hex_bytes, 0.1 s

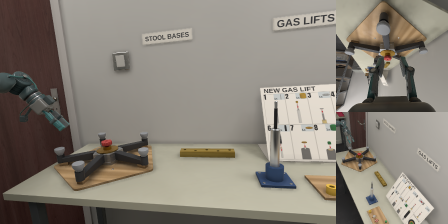R -451 170 822, 59 81 9, -15 0 99, 40. Base. Camera 343, -1 17 98, 100 7 0

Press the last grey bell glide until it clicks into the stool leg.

7F180580080280A8012A3800800800
